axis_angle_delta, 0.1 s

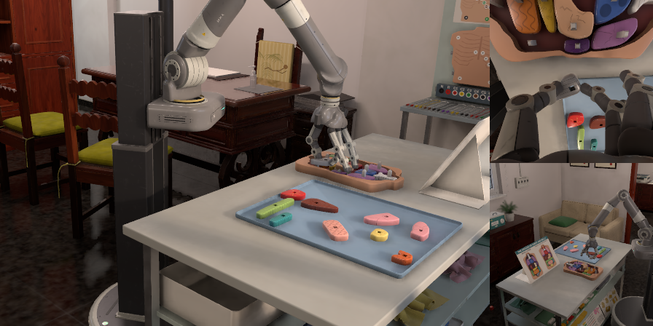R 538 -11 912, 1 0 -100, 83 -56 0, 31, tips 0 -28 176, 30 95 176, 0 26 178, -30 108 170. Base. Camera 596 -1759 1450, -17 93 -31, 98 19 4

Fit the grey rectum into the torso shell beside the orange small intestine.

position: -1.1 5.8 0.0; rotation: 0.00 0.03 1.00 20.5; gripper: 1.6; thumb: 0.0 1.3 -0.5; index: 0.0 0.0 0.0; middle: 0.0 -2.1 -0.7; ring: 0.0 0.0 0.0
base: 0.0 0.0 0.0
